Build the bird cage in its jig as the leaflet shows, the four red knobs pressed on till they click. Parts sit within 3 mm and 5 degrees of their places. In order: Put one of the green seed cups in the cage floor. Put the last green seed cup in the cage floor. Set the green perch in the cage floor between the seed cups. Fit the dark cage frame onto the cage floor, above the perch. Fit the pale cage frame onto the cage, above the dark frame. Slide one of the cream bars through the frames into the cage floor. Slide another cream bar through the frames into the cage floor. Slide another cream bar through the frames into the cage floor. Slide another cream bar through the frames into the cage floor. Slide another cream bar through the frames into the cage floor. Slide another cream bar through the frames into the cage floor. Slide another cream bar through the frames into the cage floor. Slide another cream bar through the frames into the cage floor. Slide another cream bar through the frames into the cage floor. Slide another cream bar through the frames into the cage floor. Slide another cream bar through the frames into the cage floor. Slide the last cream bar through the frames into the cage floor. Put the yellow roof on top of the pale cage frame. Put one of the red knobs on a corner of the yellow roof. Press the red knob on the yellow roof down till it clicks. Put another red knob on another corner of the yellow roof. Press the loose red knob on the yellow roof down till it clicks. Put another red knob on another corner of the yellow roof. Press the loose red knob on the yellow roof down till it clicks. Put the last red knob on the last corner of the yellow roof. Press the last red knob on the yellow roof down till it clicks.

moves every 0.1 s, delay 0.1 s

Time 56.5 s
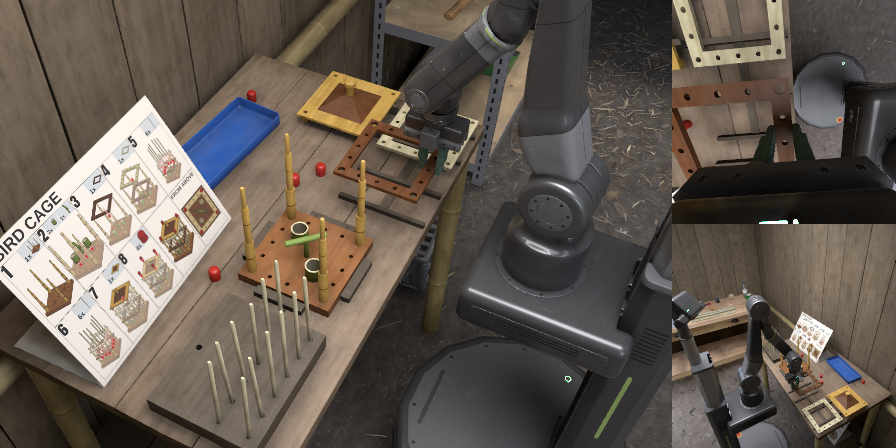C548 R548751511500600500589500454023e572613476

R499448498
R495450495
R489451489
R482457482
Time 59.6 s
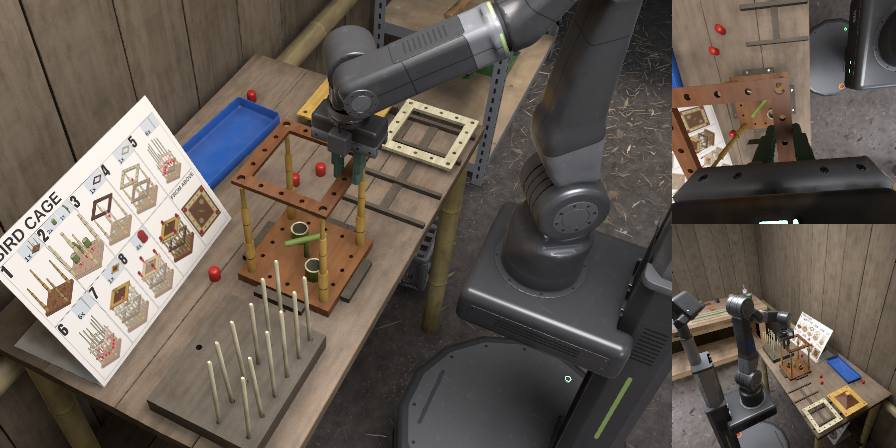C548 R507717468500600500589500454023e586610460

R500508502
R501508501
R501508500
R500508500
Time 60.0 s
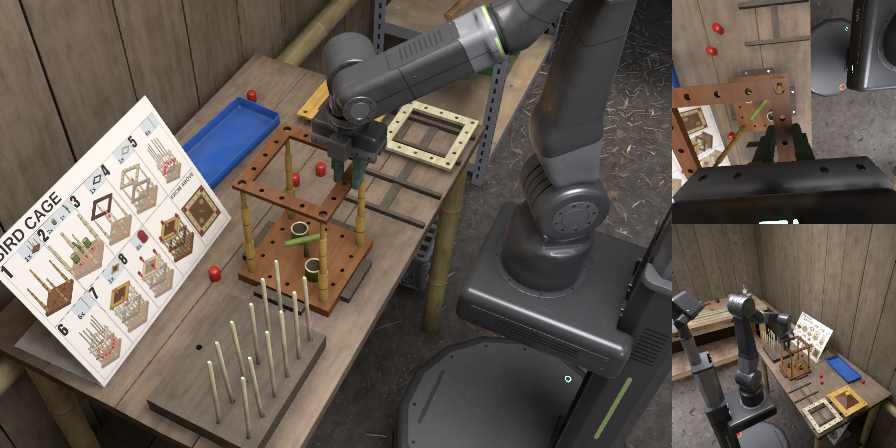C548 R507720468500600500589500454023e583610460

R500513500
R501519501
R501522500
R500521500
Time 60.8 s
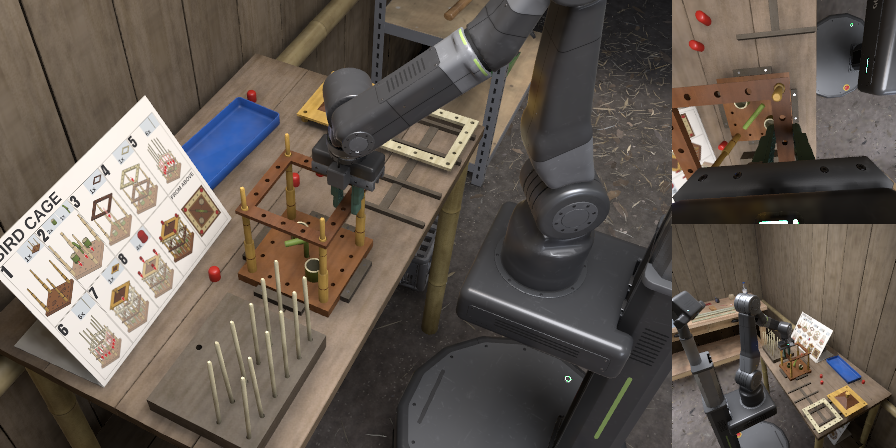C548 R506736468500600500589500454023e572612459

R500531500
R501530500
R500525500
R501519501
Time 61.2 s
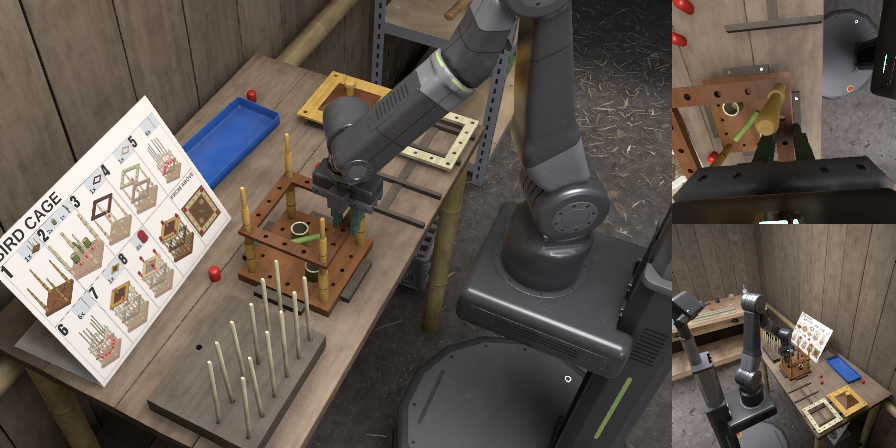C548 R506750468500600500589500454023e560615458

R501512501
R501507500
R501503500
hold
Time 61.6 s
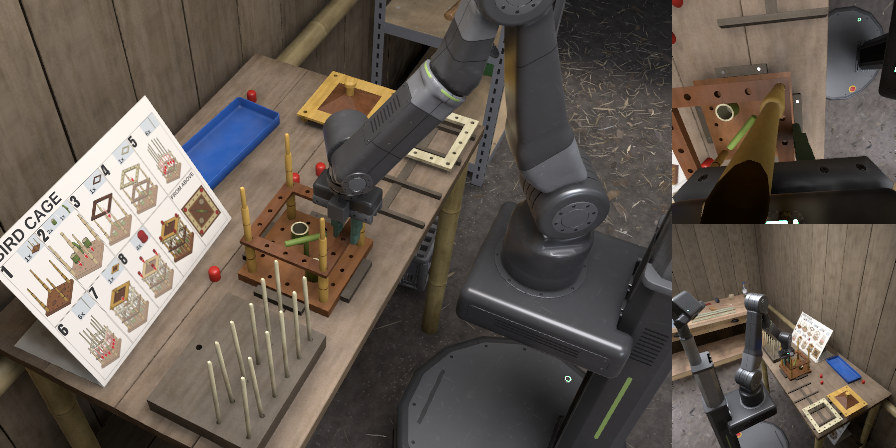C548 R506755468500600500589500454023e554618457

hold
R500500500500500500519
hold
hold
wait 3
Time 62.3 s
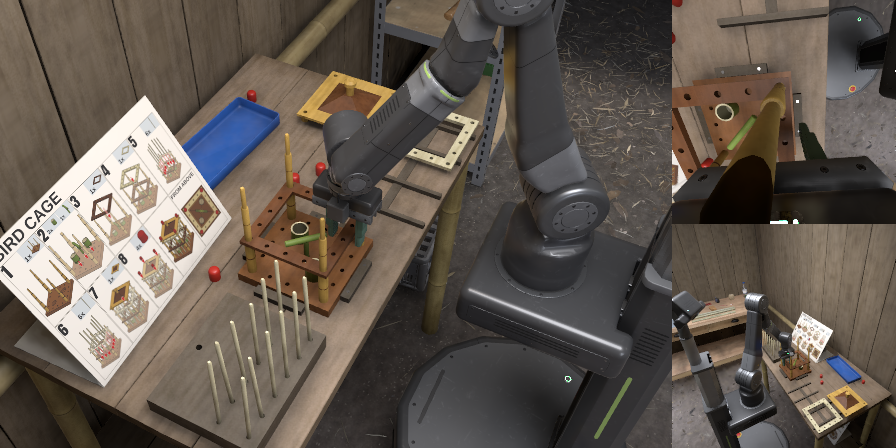C548 R506755468500600500589500454042e554618457

R501496500
R501491500
R501482501
R502470503
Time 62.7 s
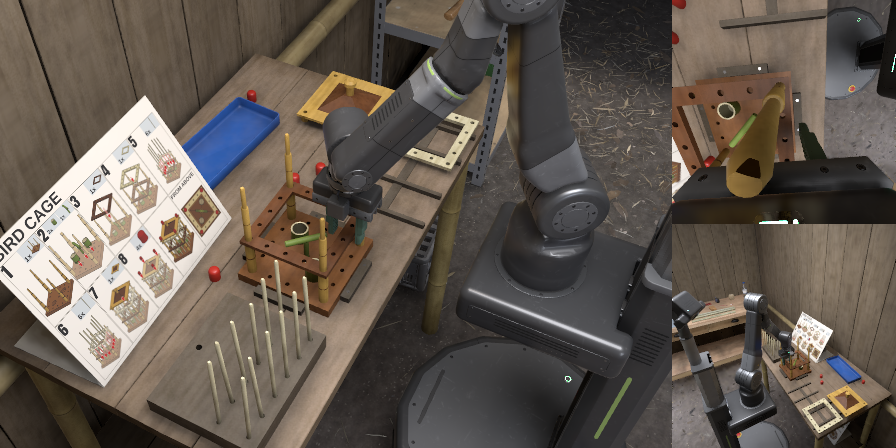C548 R506752468500600500589500454042e556617457

R505461508
R509458516
R513465527
R518478537
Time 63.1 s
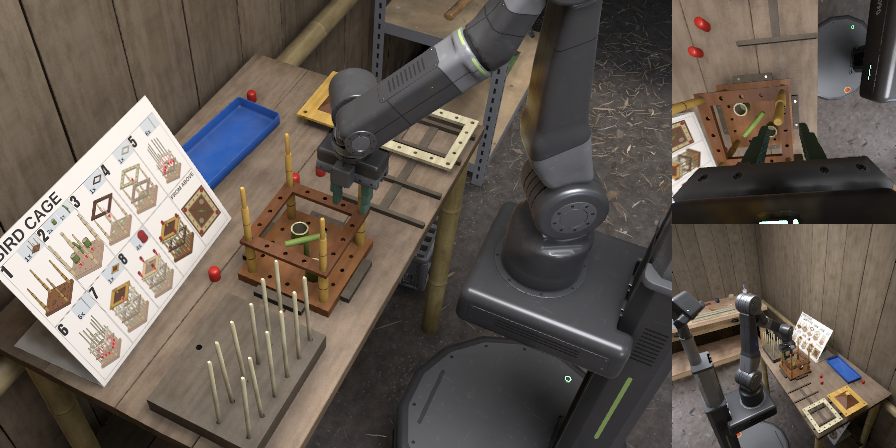C548 R508738472500600500589500454042e571612460

R521492544
R523504547
R524511548
R526513548
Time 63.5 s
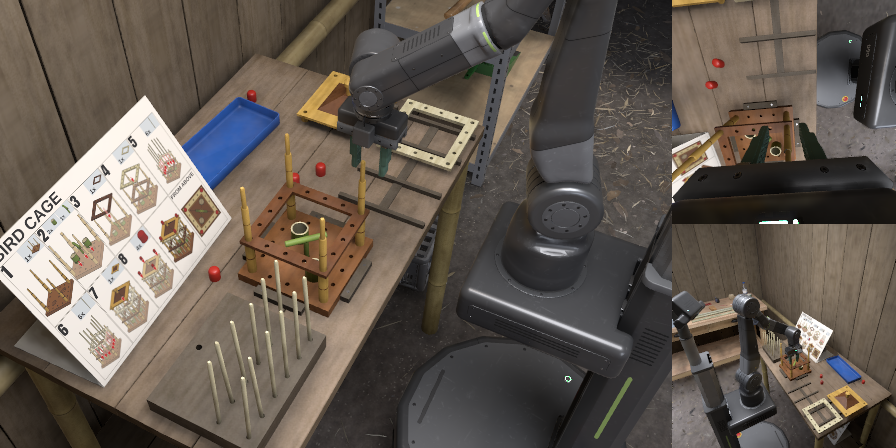C548 R517733490500600500589500454042e579611464

R528514547
R529515545
R530514544
R532514543
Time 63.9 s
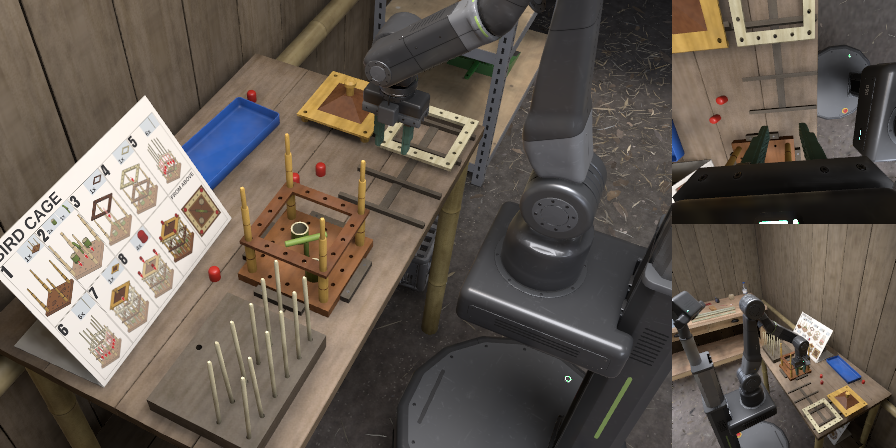C548 R530739512500600499589500454042e576612470

R533514542
R534515541
R536515540
R538514539
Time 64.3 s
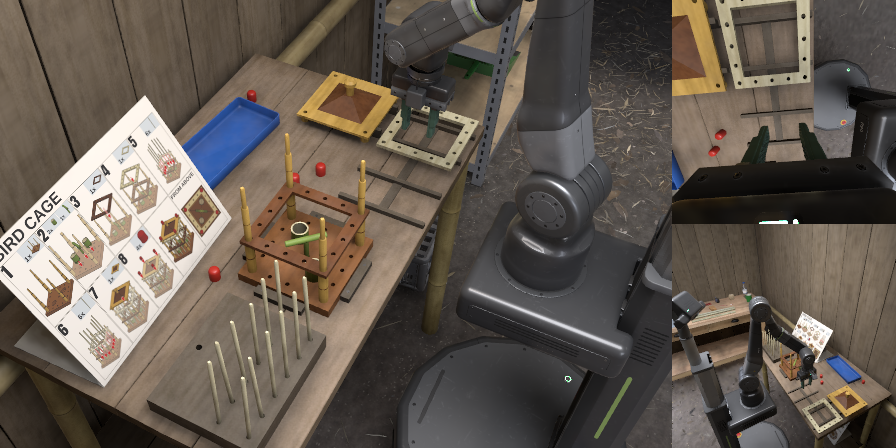C548 R544745531499600499589500454042e573613480

R539514538
R539514536
R538515534
R537515532
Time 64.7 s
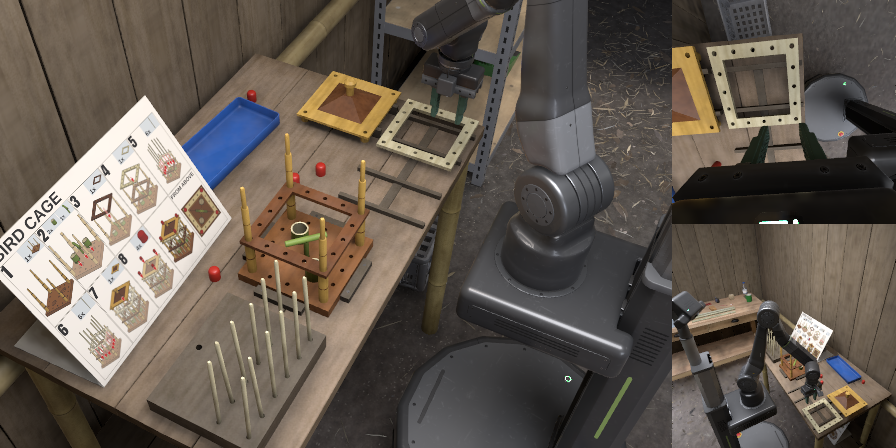C548 R561751547499600500589500454042e574617493

R529518526
R519525516
R510526507
R504519502
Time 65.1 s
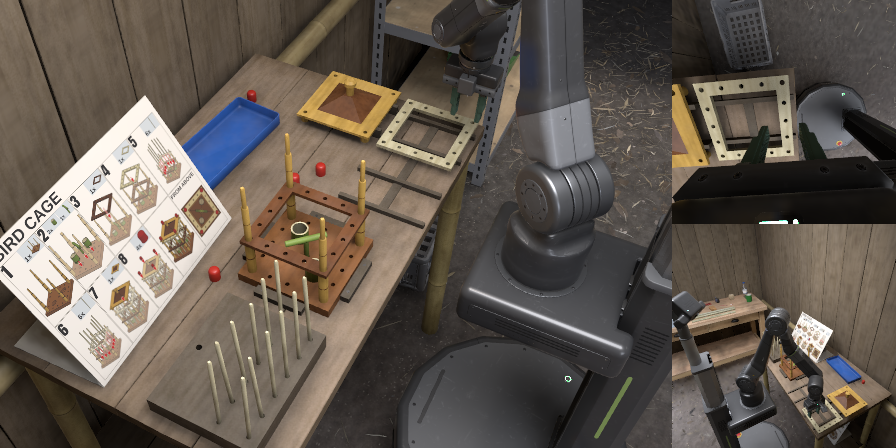C548 R571760557499600500589500454042e575622507

R501511499
hold
hold
hold
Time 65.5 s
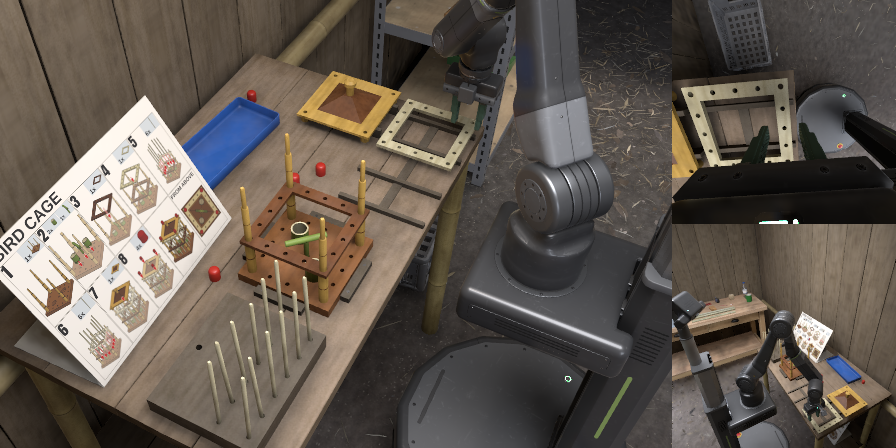C548 R572764557500600500589500454042e573625512

hold
hold
R499499498
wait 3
R500503499
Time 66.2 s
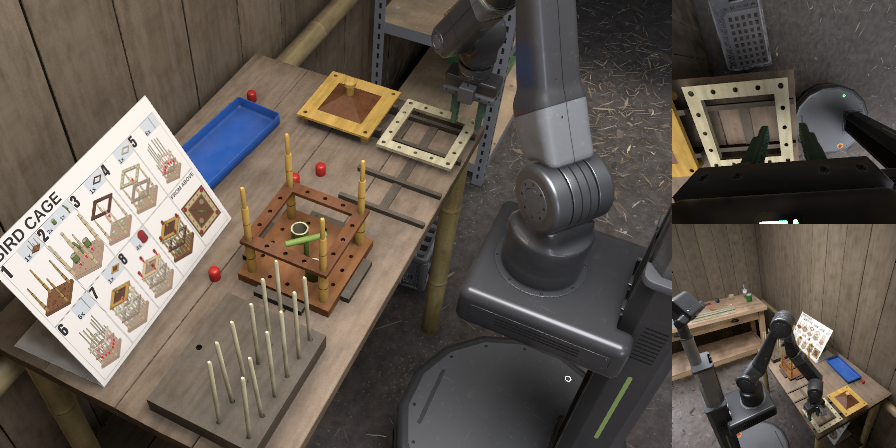C548 R572764557500600500589500454042e573625512

R500507499
R499513498
R499518498
R499520498
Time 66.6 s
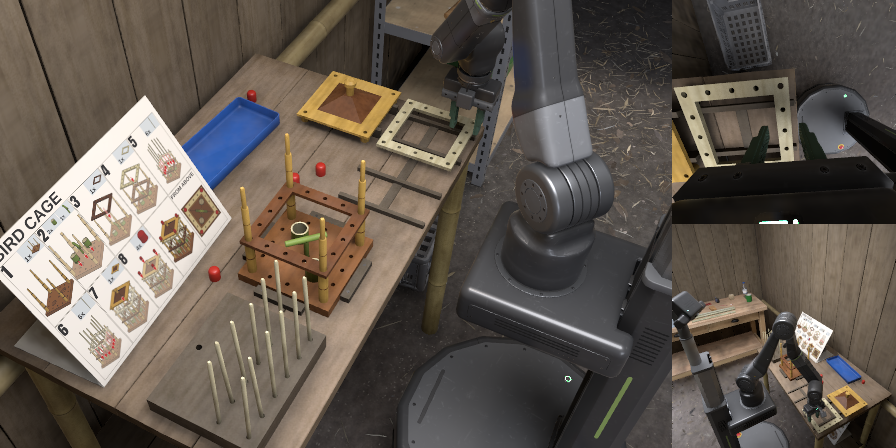C548 R572769557500600500589500454042e572626514

R499519498
R500514498
R500508499
R500503499
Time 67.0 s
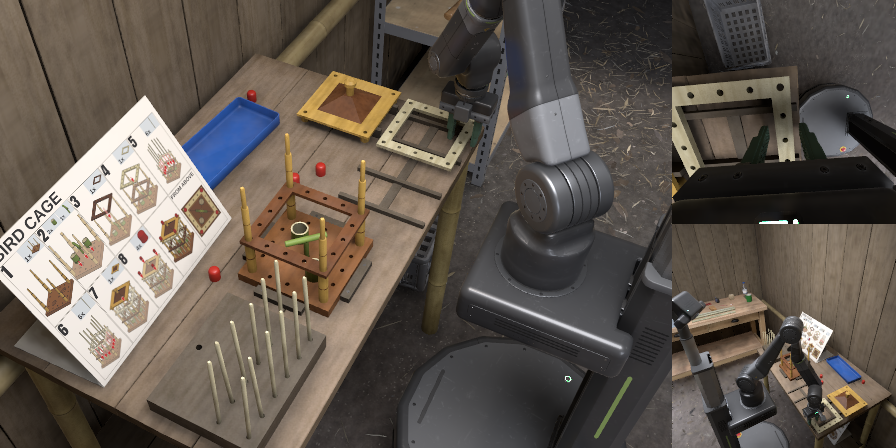C548 R571776556500600500589500454042e569631521

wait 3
R500499499500500500460
R500500499500500500460
R500500499500500500460
hold
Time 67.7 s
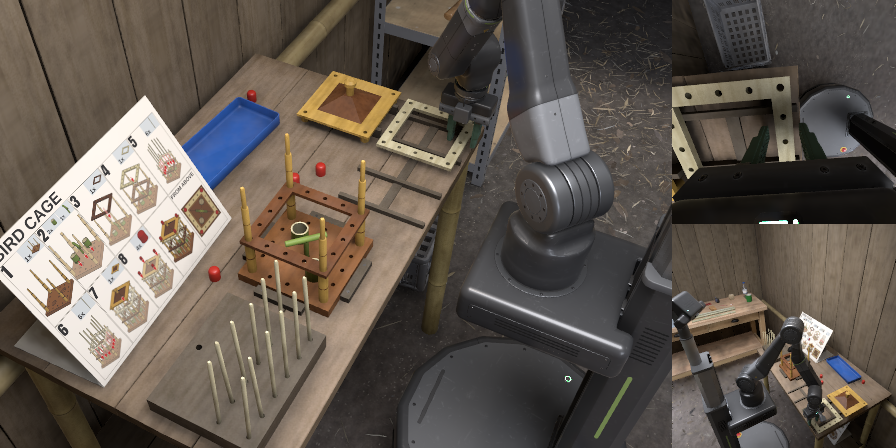C548 R571777556500600500589500454042e568632522

R500499499500500500460
hold
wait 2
R500496499
R500491499
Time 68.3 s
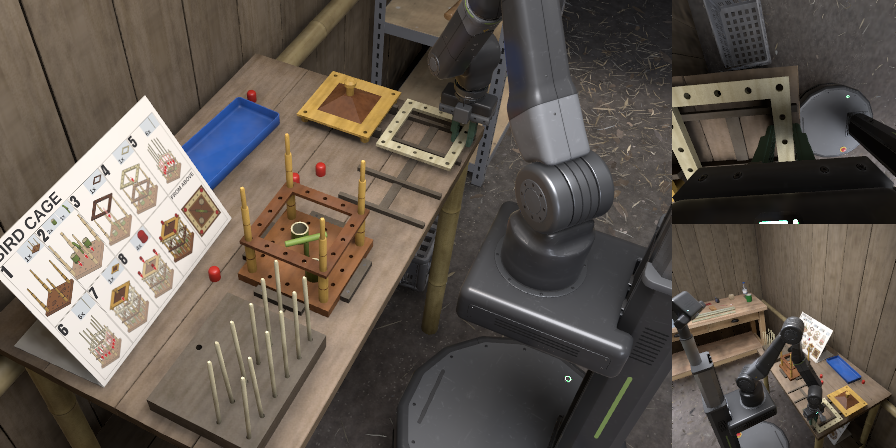C548 R571777557500600500589500454023e568632522

R500481499
R500468499
R498457497
R496450494
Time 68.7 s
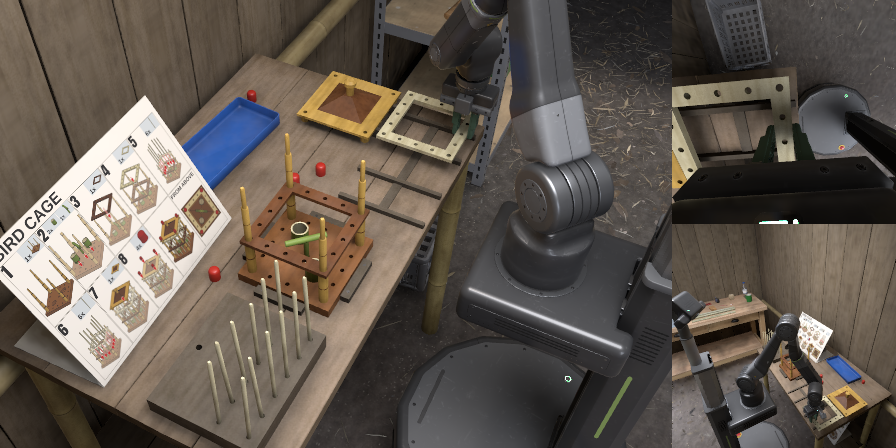C548 R571769557500600500589500454023e571627515

R491448490
R485450486
R478455480
R472462474
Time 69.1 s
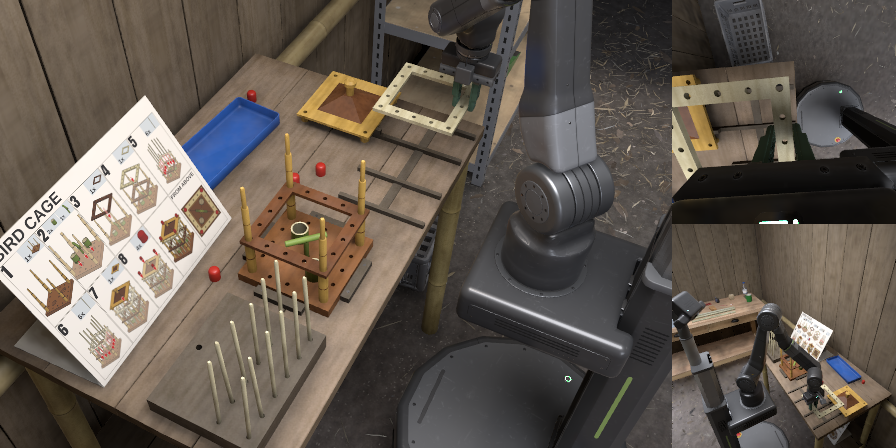C548 R567747553500600500589500454023e578616495

R467469470
R463476467
R462480464
R463482462
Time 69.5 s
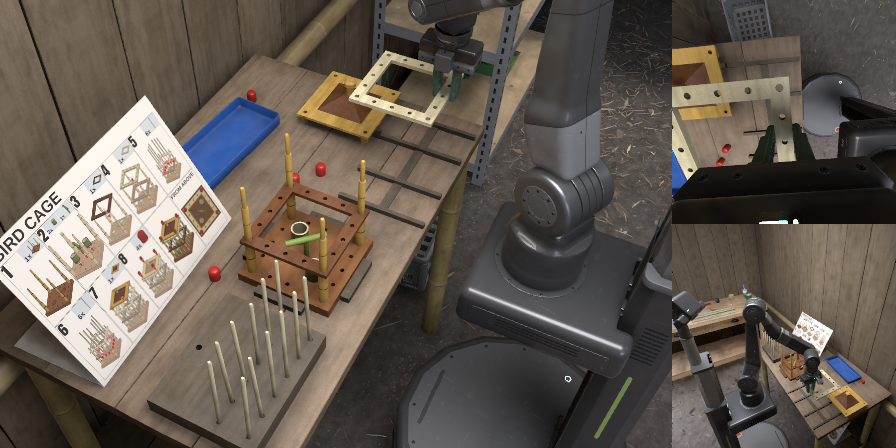C548 R553733540501600500589500454023e581612478

R465482461
R466483460
R467483459
R468483458
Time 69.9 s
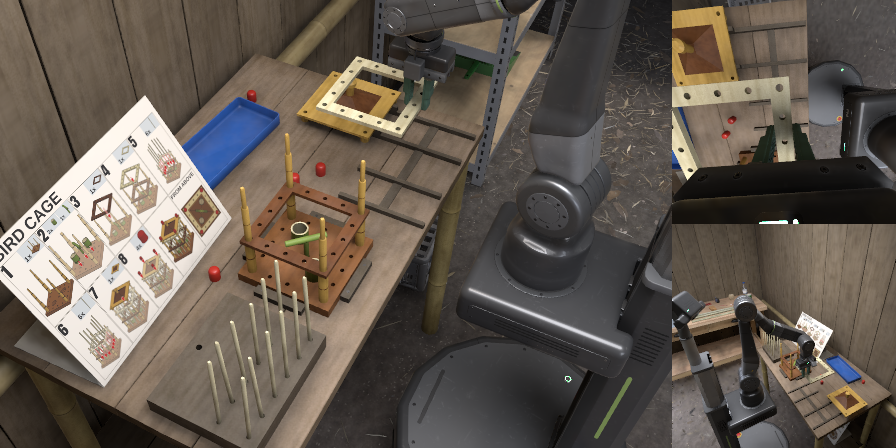C548 R540725526501600501589500454023e586610467

R470483457
R471483455
R473483454
R474483454
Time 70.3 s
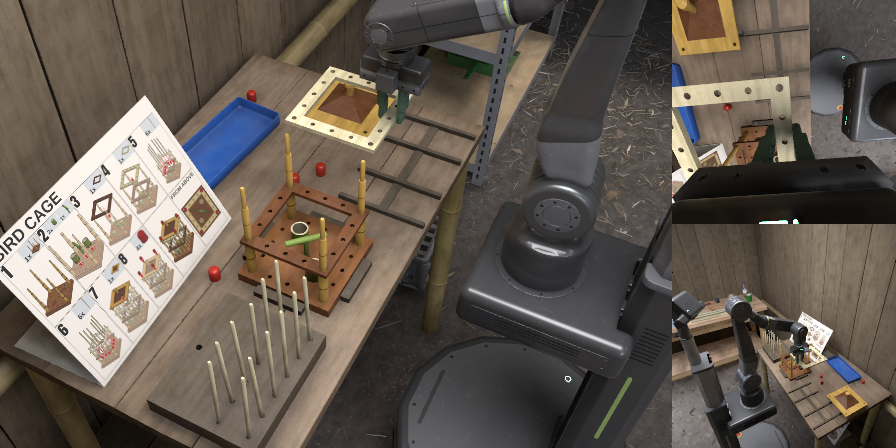C548 R526718507501600501589500454023e592610462

R475483454
R476483453
R478486454
R480492458
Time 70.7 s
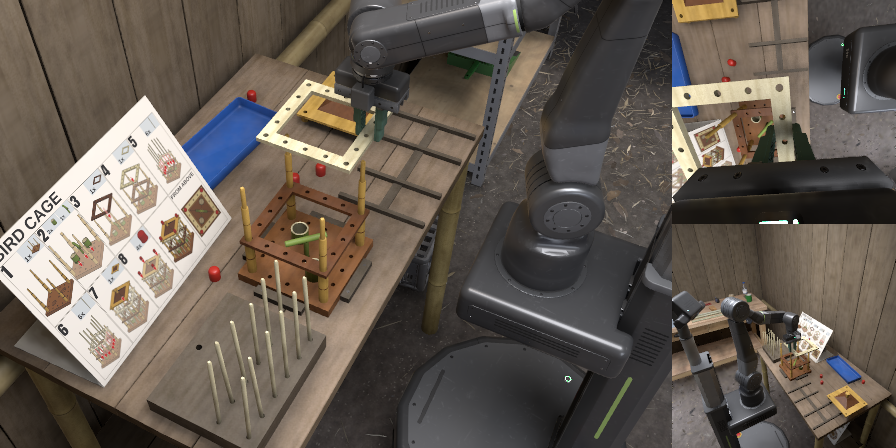C548 R514709484500600501589500454023e594610461

R484504466
R488517476
R492522487
R496518495
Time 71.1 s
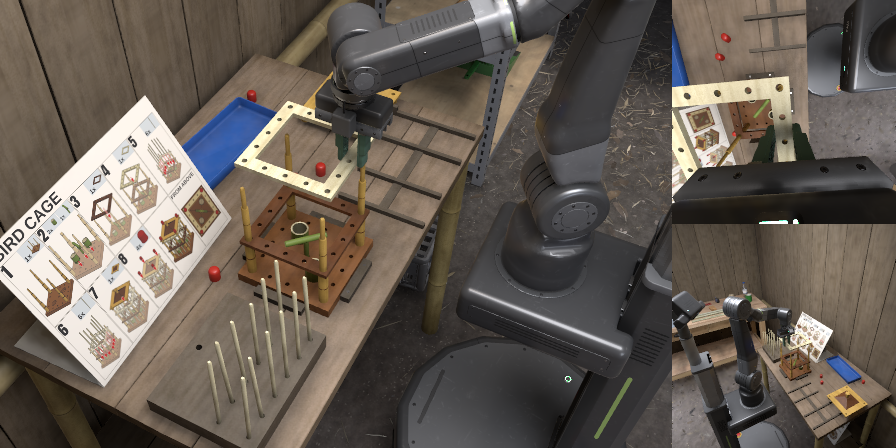C548 R508711469501600500589500454023e589610461

R500512499
hold
hold
hold
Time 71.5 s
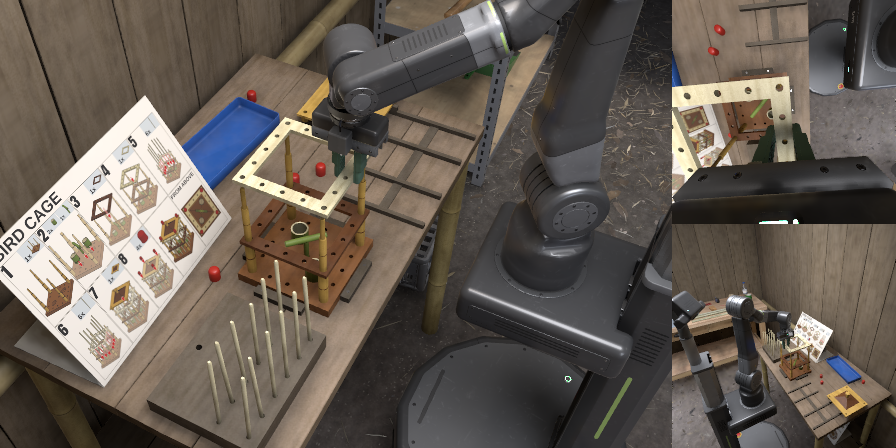C548 R507716468500600500589500454023e586610460

hold
hold
R500500501
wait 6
R500503500
R499507500500500501500
R499509500
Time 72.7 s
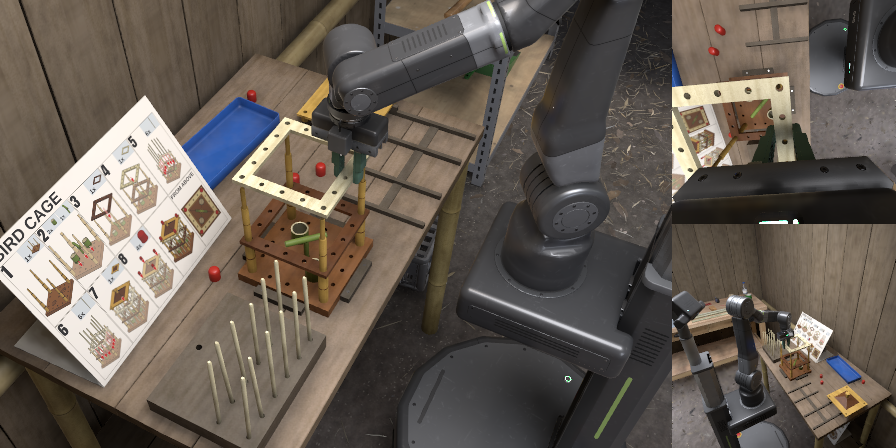C548 R507717468500600500589500454023e585610460

R500509500
R501508500
R500508500
R500513501
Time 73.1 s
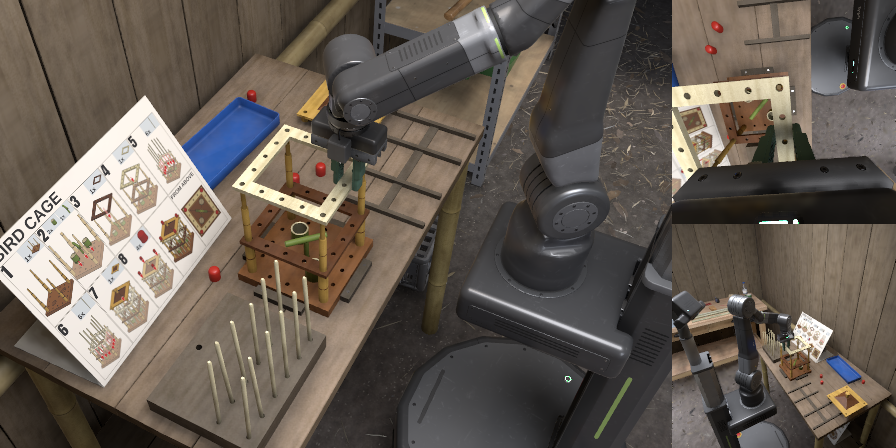C548 R506721468500600500589500454023e583610460

R501519501
R501520500
R500518500
R500513500
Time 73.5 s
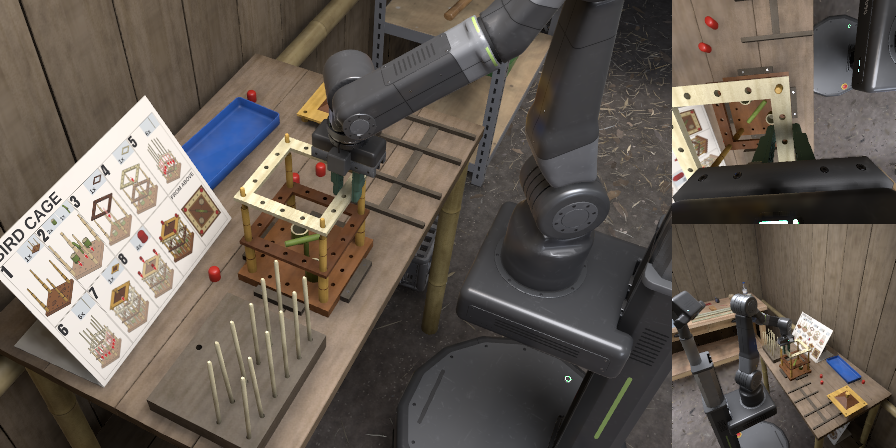C548 R506728468500600500589500454023e578611459

R500508500
R501503500
hold
hold
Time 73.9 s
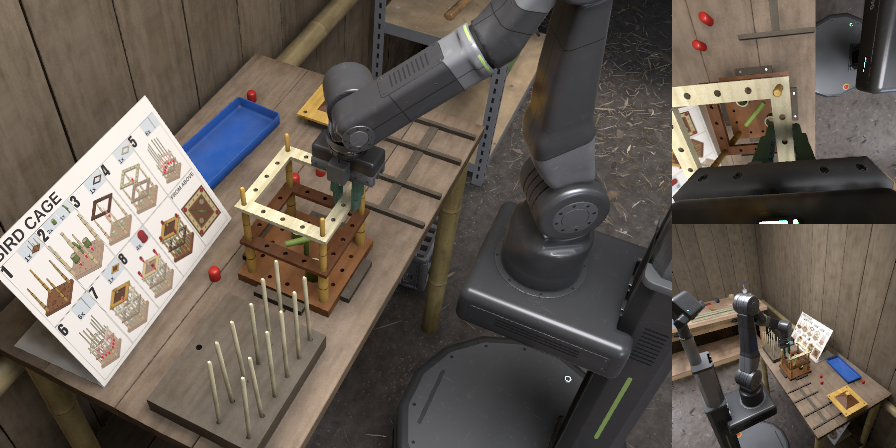C548 R506732468500600500589500454023e575612459

R501500500500500500515
hold
hold
hold
R500499501
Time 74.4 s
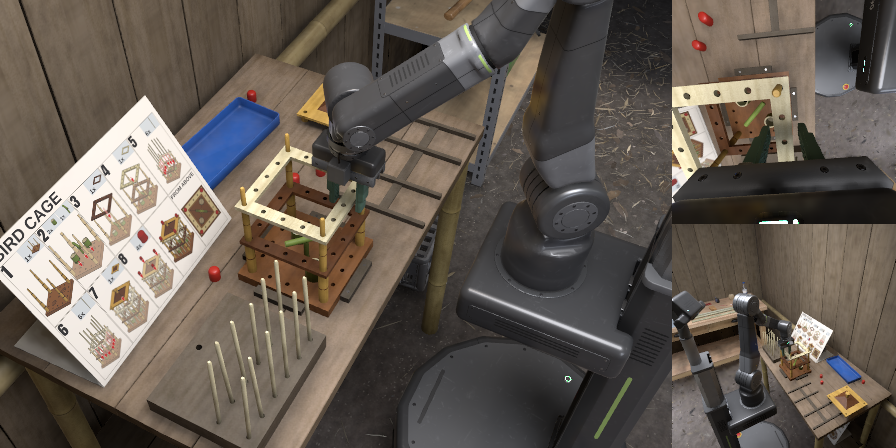C548 R506732468500600500589500454038e575612459

R500495501
R500489500
R499479498
R496471494
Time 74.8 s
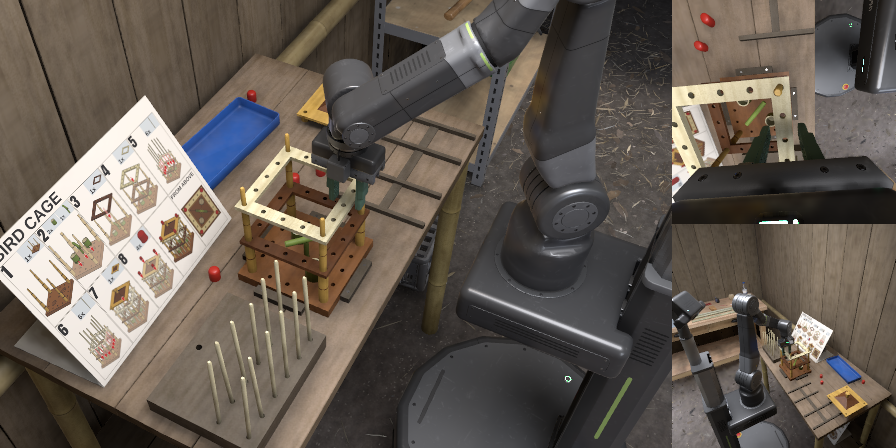C548 R506730468500600500589500454038e576611459

R491472486
R483477477
R476485468
R472493462
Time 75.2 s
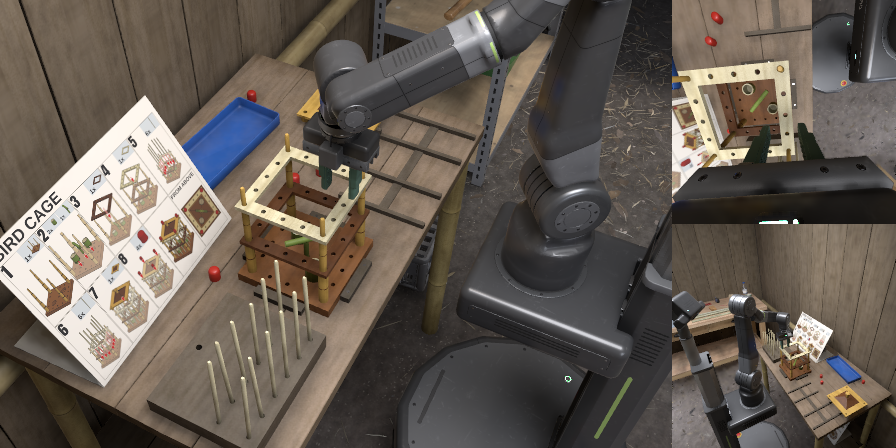C548 R502719462499600500589501454038e580611459

R470497460
R470497460
R471496461
R474498465
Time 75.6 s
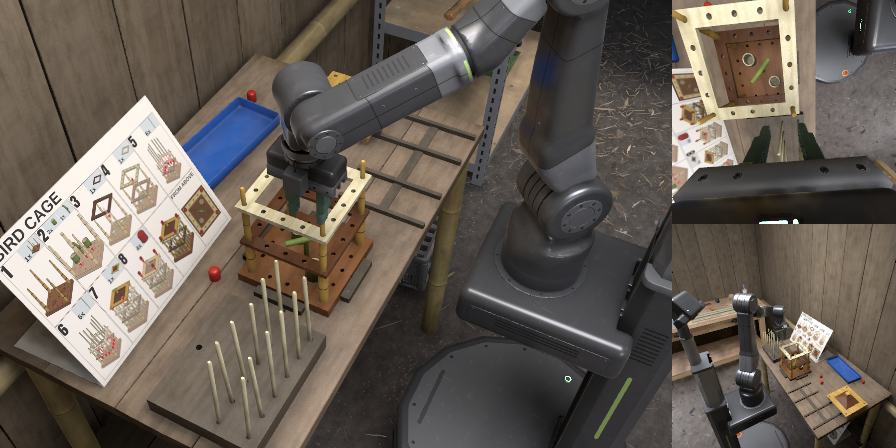C548 R489716444500600501589500454038e570613453

R480505473
R487511482
R494512491
R498510497
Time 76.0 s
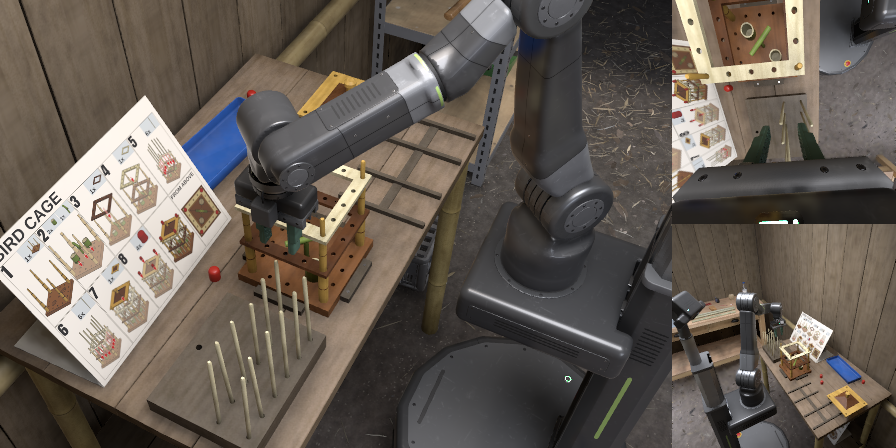C548 R480718432500600501589500454038e560616447

R500506500
hold
hold
hold
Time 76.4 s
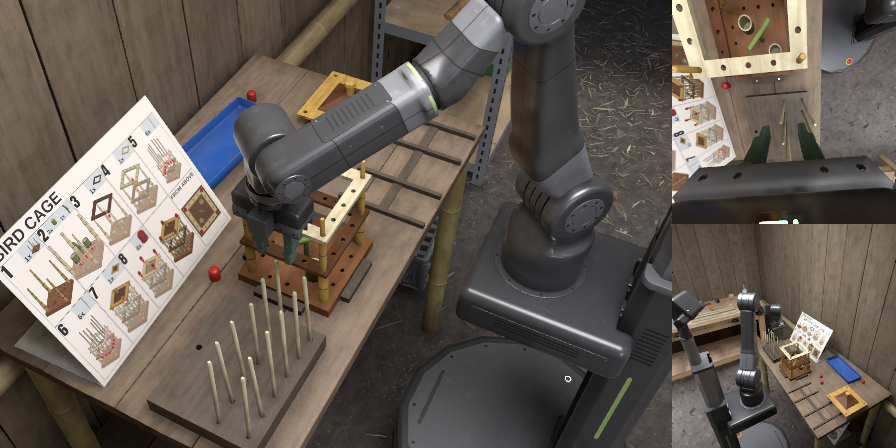C548 R479722431500600500589500454038e558617446

hold
hold
R502499501
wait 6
R501503501500500500487
R501507501
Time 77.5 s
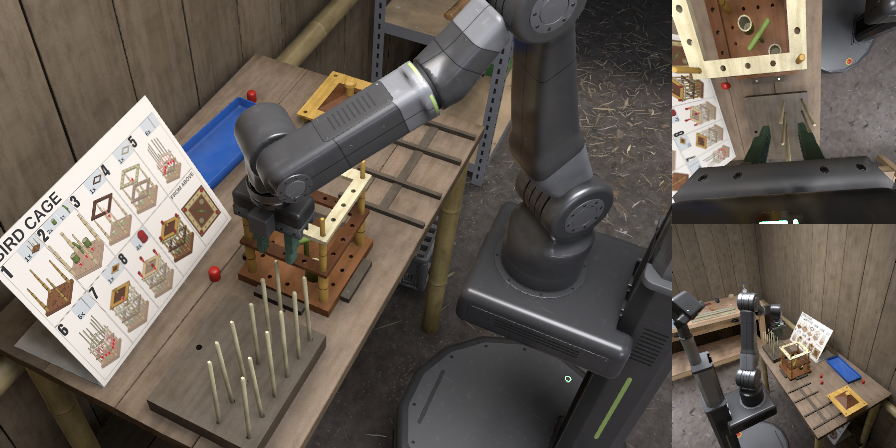C548 R479722431500600500589500454038e558617446

R500513501
R500517501
R501514501
R501509501
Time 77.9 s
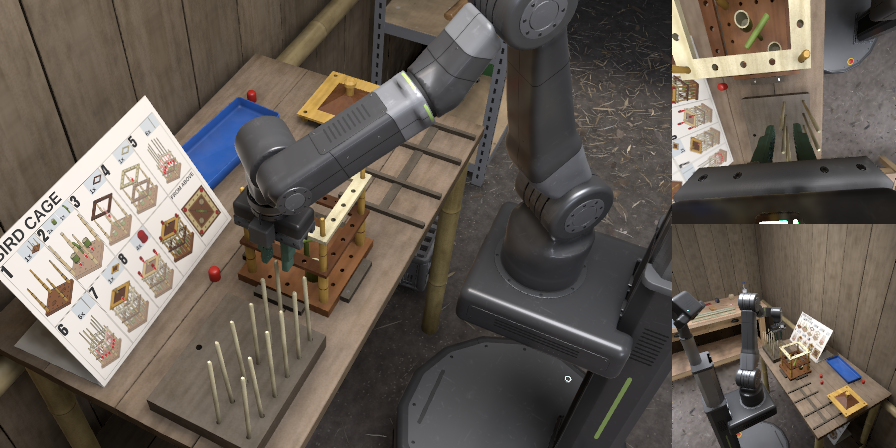C548 R479727431500600500589500454025e556618445

hold
R501501500
hold
hold
R501499501500500500475
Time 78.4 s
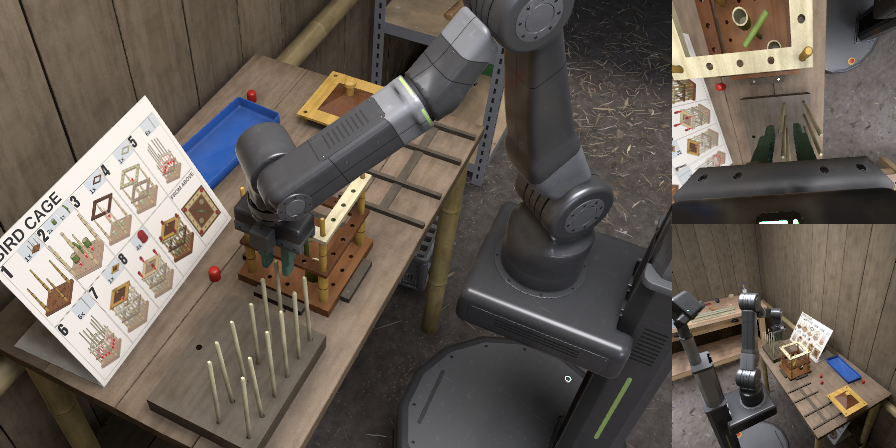C548 R479730431500600500589500454025e554619445

hold
hold
hold
hold
hold
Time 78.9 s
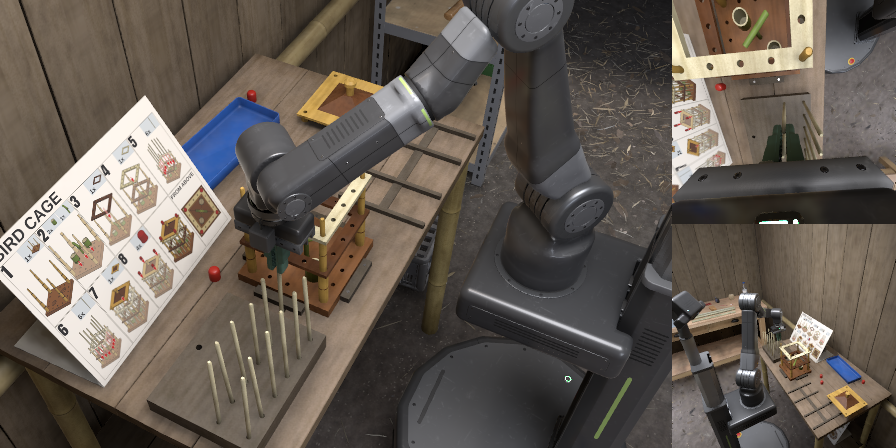C548 R479730431500600500589500454005e554619445

R501498501
R501494501
R501489501
R501481501
R501474501
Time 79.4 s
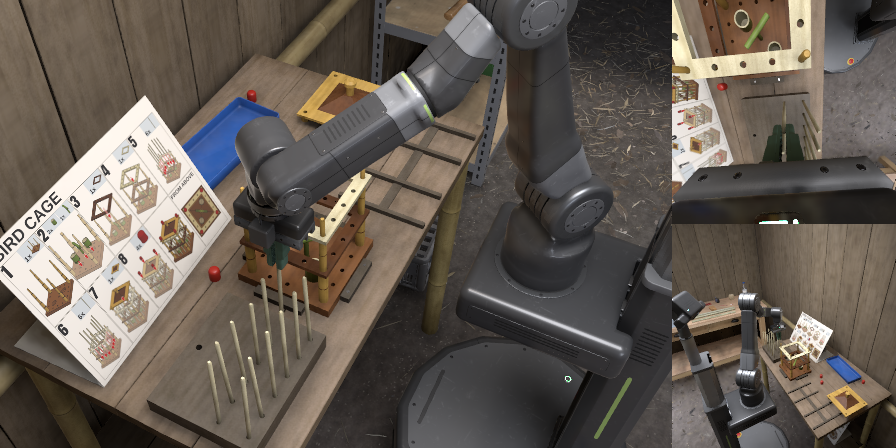C548 R479726431500600500589500454005e556618445

R501466500
R501460501
R501454501
R501451503
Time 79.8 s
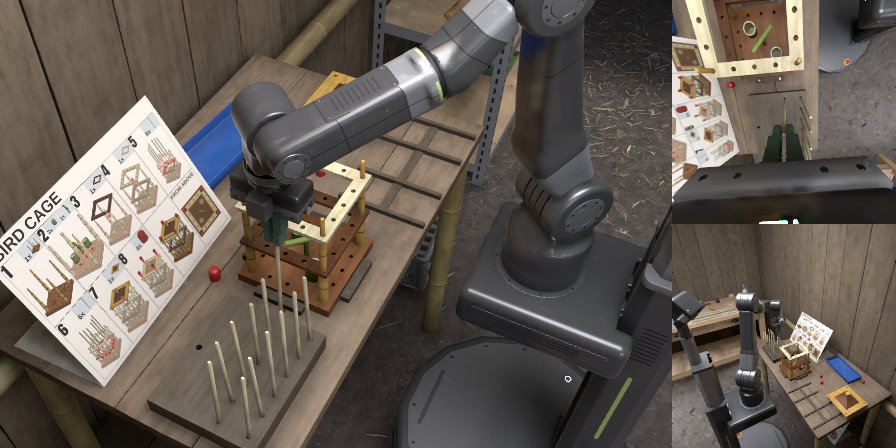C548 R479711431500600500589500454005e562616448

R501450508
R500451514
R499455523
R499460531
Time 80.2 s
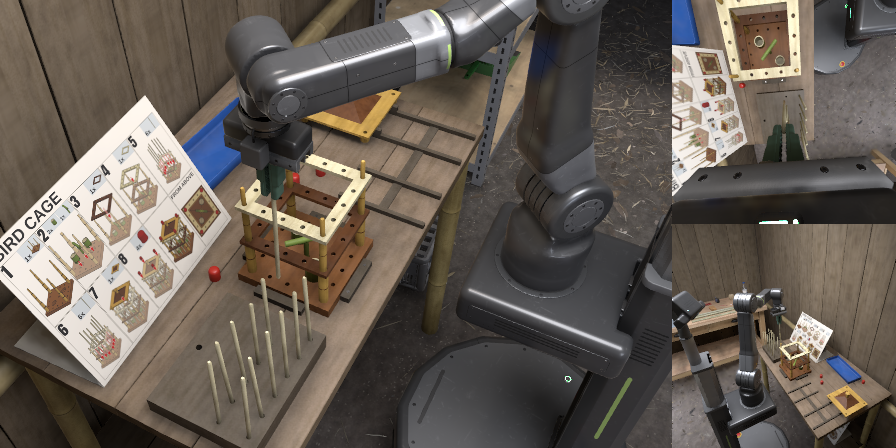C548 R479689435500600500589500454005e568613451

R499468540
R498476545501500499500
R497484548
R497489550
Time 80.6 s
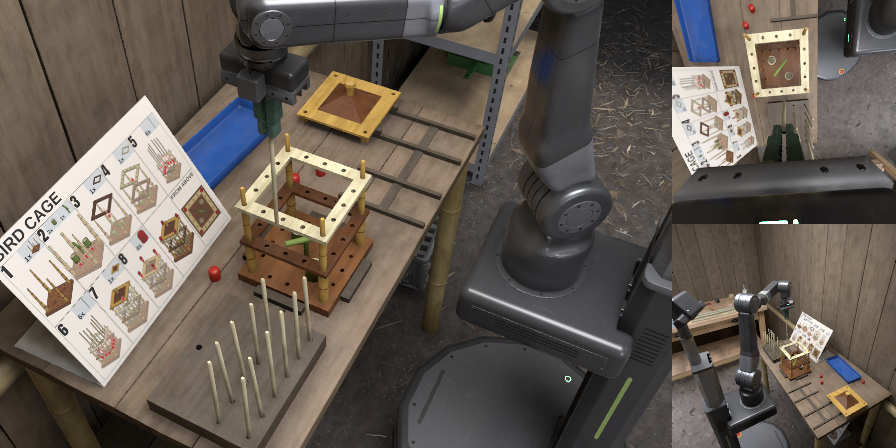C548 R477676453500600500589500454005e570613456

R498491552501500500500
R498492551
R498493548
R497495544502500500500
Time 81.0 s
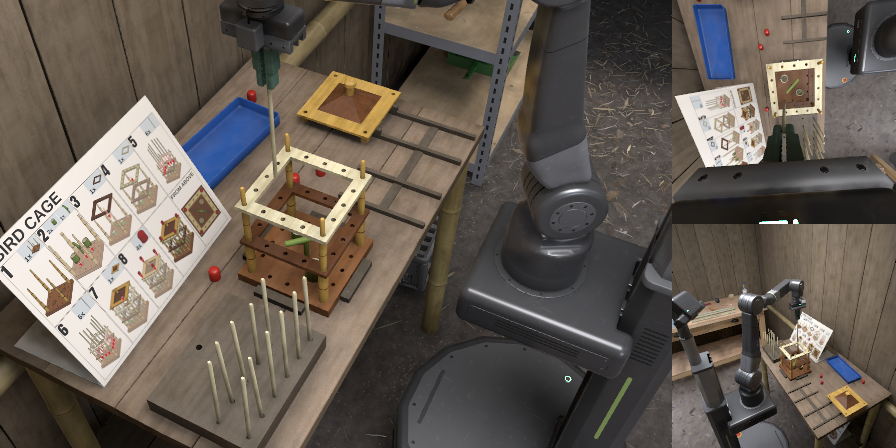C548 R476672475501600500589500454005e568613460

R498501534
R500509523
R501512512
R501511505
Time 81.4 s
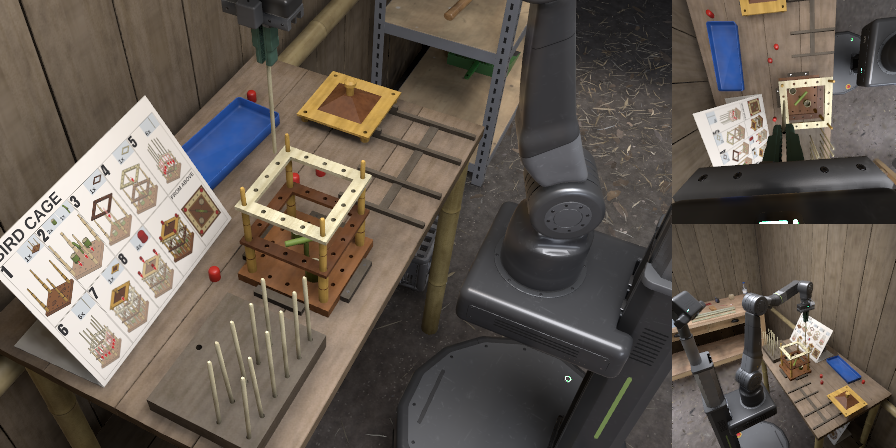C548 R475674488501600502589500454005e564614464

R501506501
hold
hold
hold
hold
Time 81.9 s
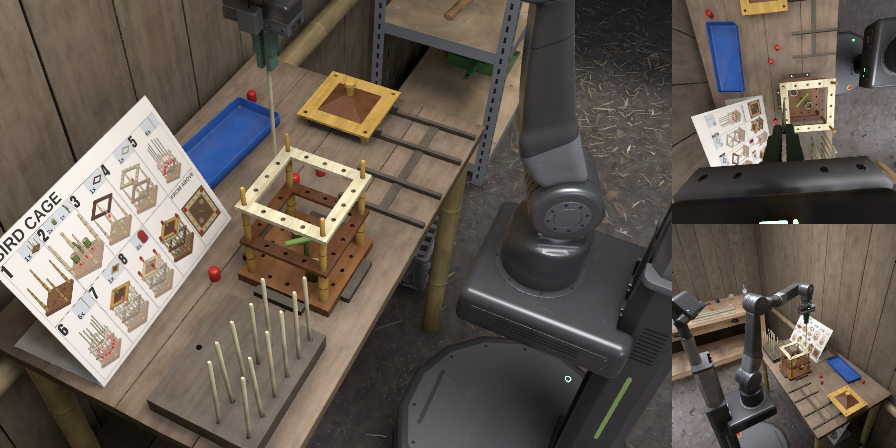C548 R475677489501600502589500454005e564614464

hold
R501499499
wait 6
R503502502
R504505503
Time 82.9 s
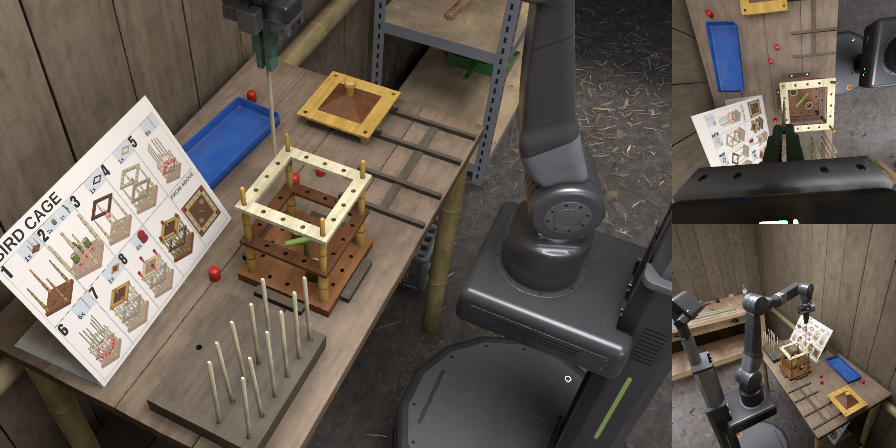C548 R475677489501600502589500454005e564614464

R503508503
R501509501
R501509500
R501508500
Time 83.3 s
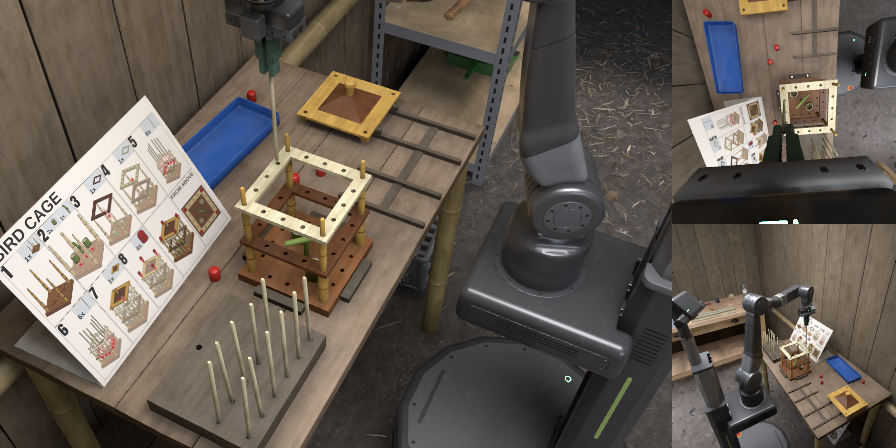C548 R475681490501600502589500454005e564614464

R501509500
R501513500
R501521500
R501528500
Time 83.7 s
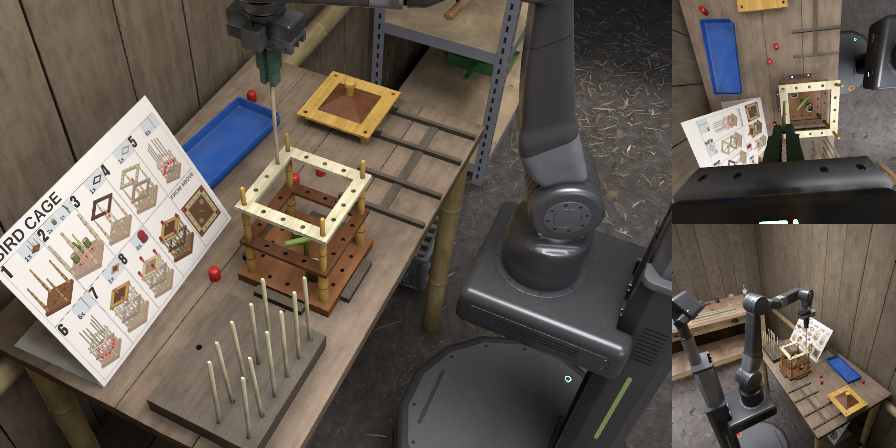C548 R475686490501600502589500454005e563614464

R501532500
R501531500
R501526500
R502521500
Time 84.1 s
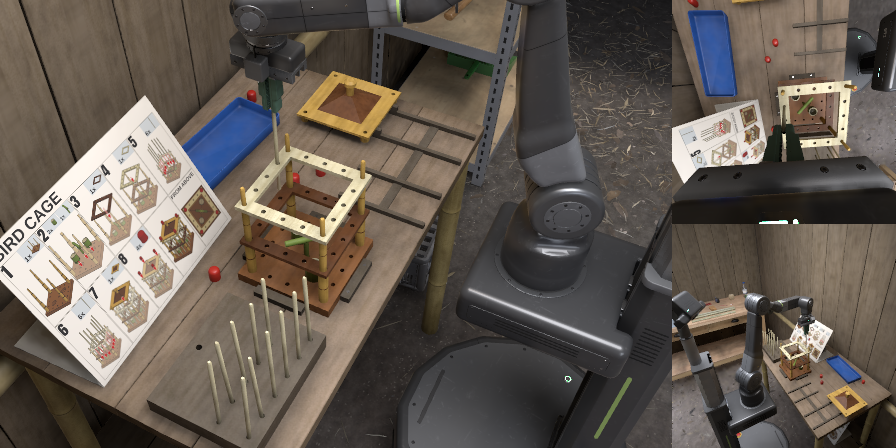C548 R475700490501600502589500454005e561615464

R502519500
R501520500
R501525500
R501530500
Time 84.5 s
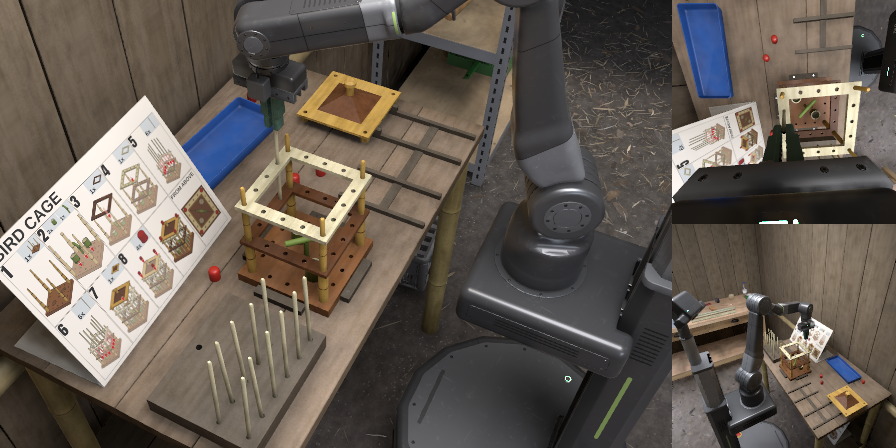C548 R475709490501600502589500454005e558616465

R501532500
R501531499
R501524499
R501517500
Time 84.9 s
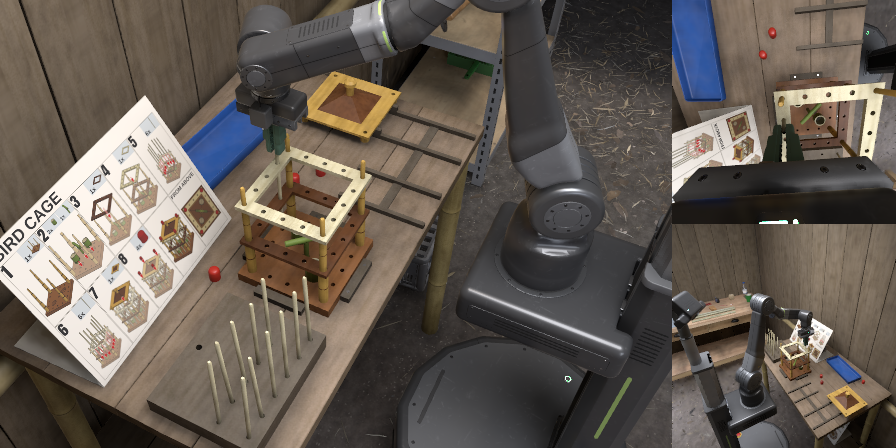C548 R475723490501600502589500454005e553618465

R502512500
R502509500
R501507500
R501506500
